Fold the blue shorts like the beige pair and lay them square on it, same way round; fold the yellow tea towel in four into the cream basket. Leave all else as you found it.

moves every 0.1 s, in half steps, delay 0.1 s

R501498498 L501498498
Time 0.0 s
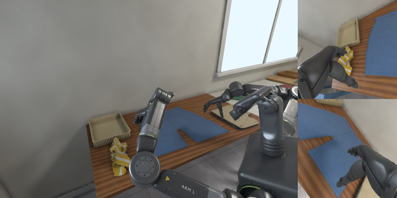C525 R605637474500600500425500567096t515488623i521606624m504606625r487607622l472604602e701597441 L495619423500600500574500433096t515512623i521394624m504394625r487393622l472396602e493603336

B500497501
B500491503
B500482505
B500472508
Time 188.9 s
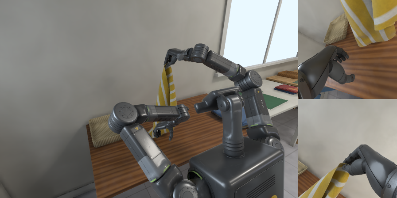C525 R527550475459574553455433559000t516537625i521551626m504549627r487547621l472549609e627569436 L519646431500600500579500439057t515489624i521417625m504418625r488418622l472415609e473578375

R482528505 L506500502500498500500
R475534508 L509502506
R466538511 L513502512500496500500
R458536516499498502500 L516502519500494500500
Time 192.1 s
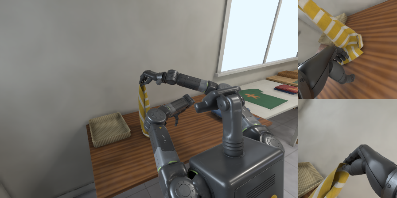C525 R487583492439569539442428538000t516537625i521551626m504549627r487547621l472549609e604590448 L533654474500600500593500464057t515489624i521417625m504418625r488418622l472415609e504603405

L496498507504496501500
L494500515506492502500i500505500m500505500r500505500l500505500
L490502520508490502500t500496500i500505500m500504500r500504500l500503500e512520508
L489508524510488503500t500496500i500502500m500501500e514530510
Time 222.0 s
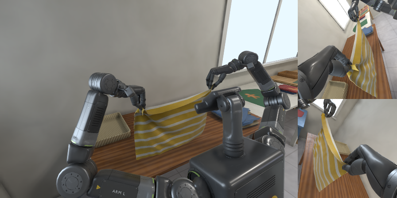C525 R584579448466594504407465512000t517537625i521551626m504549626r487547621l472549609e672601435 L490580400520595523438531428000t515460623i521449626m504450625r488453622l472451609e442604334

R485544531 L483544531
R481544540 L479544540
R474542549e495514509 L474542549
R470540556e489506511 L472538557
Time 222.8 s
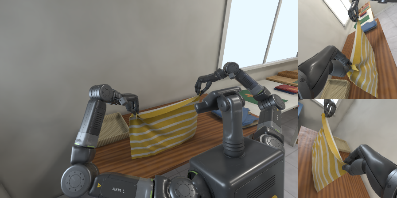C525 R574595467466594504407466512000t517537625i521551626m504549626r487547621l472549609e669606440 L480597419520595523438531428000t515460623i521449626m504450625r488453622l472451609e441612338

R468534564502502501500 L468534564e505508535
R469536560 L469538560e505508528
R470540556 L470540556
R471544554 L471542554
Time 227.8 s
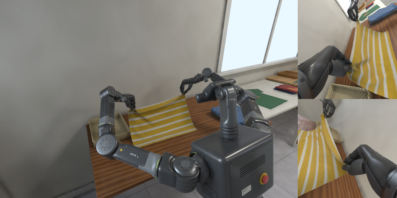C525 R566617526466594504407465513000t517537625i521551626m504549626r487547621l472549609e657612476 L472620478520595523438530428000t515460623i521449626m504450625r488453622l472451609e455619385

B522479500
B511489500
hold
hold
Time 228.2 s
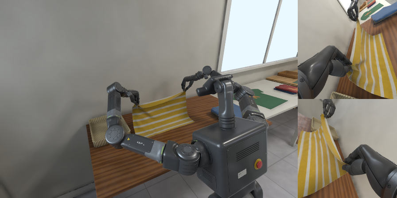C525 R571616539466594504407465513000t517537625i521551626m504549626r487547621l472549609e662612489 L477619491520595523438530428000t515460623i521449626m504450625r488453622l472451609e459619397

hold
hold
hold
hold
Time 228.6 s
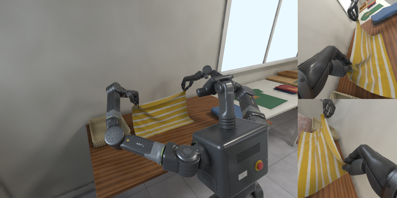C525 R570616538466594505407465513000t517537625i521551626m504549626r487547621l472549609e662612489 L476619490520595523438531428000t515460623i521449626m504450625r488453622l472451609e459619397

hold
hold
L501498498
hold
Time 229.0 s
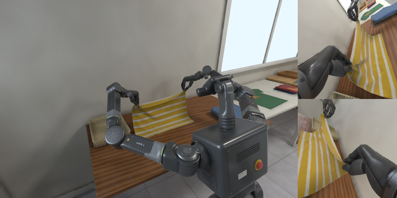C525 R570616538466594505407465513000t517537625i521551626m504549626r487547621l472549609e662612489 L476619490520595523438531428000t515460623i521449626m504450625r488453622l472451609e459619397

R500500500
hold
hold
hold
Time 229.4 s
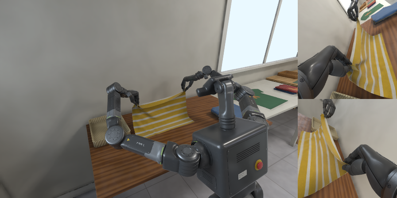C525 R570616539466594505407465513000t517537625i521551626m504549626r487547621l472549609e662612489 L476619491520595523438531428000t515460623i521449626m504450625r488453622l472451609e459619398

hold
hold
hold
hold
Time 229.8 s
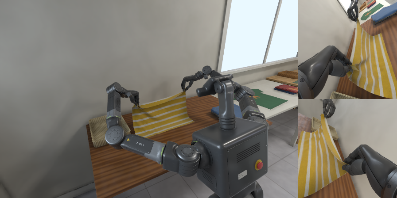C525 R570616539466594505407465513000t517537625i521551626m504549626r487547621l472549609e662612489 L476619491520595523438531428000t515460623i521449626m504450625r488453622l472451609e459619398

hold
hold
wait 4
R500502500 L499500502
R499508504500502500500 L498504508501498502500
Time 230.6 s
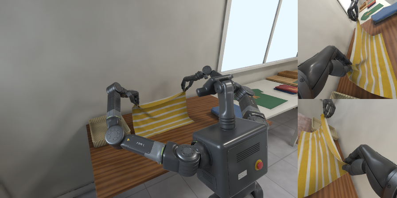C525 R570616539466594505407465513000t517537625i521551626m504549626r487547621l472549609e662612489 L476619491520595523438531428000t515460623i521449626m504450625r488453622l472451609e459619398

R497514510499504502500 L496508515503498505500
R496520514499504502500 L495512519505498505500
R495526517501506502500 L491518525505496505500
R493530519501506502500 L490522530507496506500
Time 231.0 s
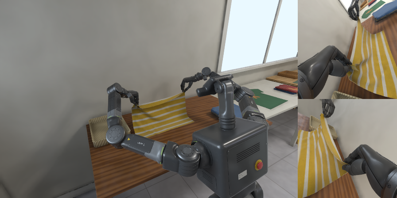C525 R569620541465594505408465515000t517537625i521551626m504549626r487547621l472549609e662613490 L475622494517595525438530428000t515459623i521449626m504450625r488453622l472451609e460619399

R492532521501506502500 L489524532508494508500
R492534521501506502500 L490526530508494508500
R490534520501508502500 L490528528506496508500
R490532520501508502500 L490530528506496508500
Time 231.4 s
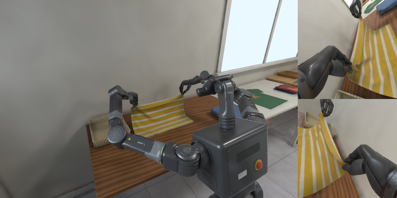C525 R568626546464593508409463519000t517537625i521551626m504549626r487547621l472549609e661617490 L472627501512595530439531427000t515459623i521449626m504450625r488453622l472451609e460621401

R490532522501506504500 L488534530506496508500
R491534525501506504500 L486538529506494508500
R489534524502506507500 L488540530506496508500
R490532522502506507500e491516504 L490540528506496508500
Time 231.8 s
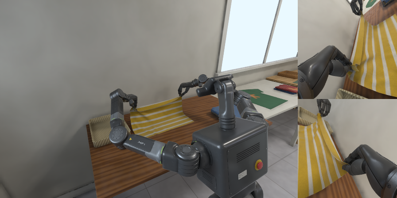C525 R565633550462592510411461522000t517537625i521551626m504549626r487547621l472549609e660621491 L470634507506594534440530426000t515459623i521449626m504450625r488453622l472451609e462624404

R493530519502506507500 L492540521505496505500
R497528512503506505500 L495536509505498505500
R502528494503504505500 L505534489505502505500e491518481
R510524480502502507500 L512528470505504505500
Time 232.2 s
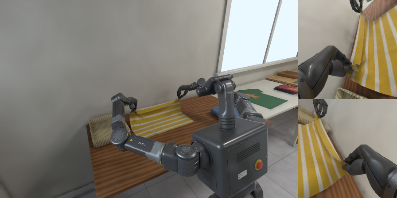C525 R564640554458590513414456525000t517537625i521551626m504549626r487547621l472549609e659624492 L468642511502593537440530426000t515459623i521449626m504450625r488453622l472451609e462628405

R516522465 L518524455503506505500
R520522458501500504500 L521522454503508505500
R521522454 L521522454503508503500
R521524454499500502500 L518520455502508501500
